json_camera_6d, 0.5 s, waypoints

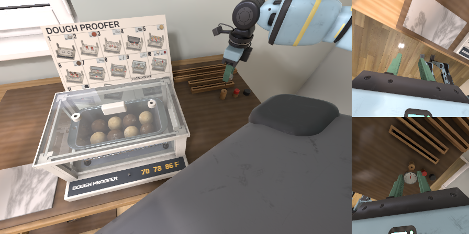R 196 -157 596, -1 61 79, 53 -67 52, 35. L -524 217 204, -3 55 84, 90 -35 26, 45. Base. Head -36 52. Camera 507, 0 -61 -79
{"right": {"position": [0.196, -0.157, 0.596], "rotation": [-0.850, -0.421, 0.317, 0.526, -0.673, 0.519], "gripper": 0.035}, "left": {"position": [-0.524, 0.217, 0.204], "rotation": [-0.434, -0.763, 0.479, 0.900, -0.347, 0.262], "gripper": 0.045}, "base": [0.000, 0.000, 0.000], "head": [-0.622, 0.912]}

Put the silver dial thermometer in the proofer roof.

{"right": {"position": [0.121, -0.180, 0.504], "rotation": [-0.851, -0.417, 0.319, 0.525, -0.674, 0.520], "gripper": 0.031}, "left": {"position": [-0.524, 0.217, 0.204], "rotation": [-0.434, -0.763, 0.479, 0.900, -0.347, 0.262], "gripper": 0.045}, "base": [0.000, 0.000, 0.000], "head": [-0.620, 0.912]}
